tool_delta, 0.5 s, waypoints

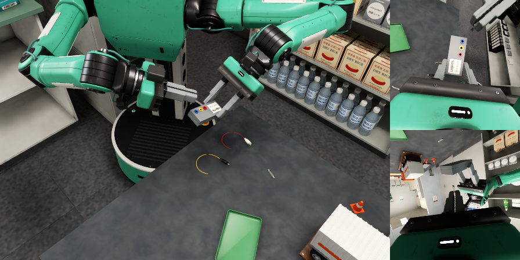R -9 505 562, 93 37 6, -6 1 100, 4. L 51 578 600, -66 66 -36, -64 -23 74, 39. Camera 779, 0 74 67, 100 0 0

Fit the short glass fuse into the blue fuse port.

R511501522500500500496 L500500500501501499490
